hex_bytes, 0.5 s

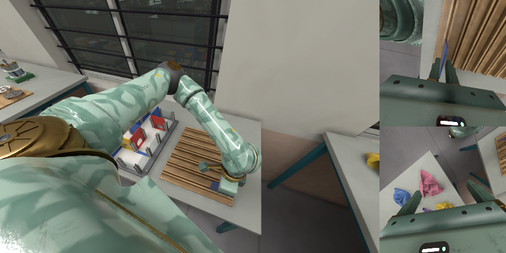R 529 131 -95, 0 100 0, -76 0 65, 110. L 122 494 158, -1 100 -1, 35 1 94, 14. Base. Head 41 48. Camera 591, 0 74 67, 100 0 0

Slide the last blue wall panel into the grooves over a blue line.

8008008008008008000008088038FA8088037FADEB800800800800800
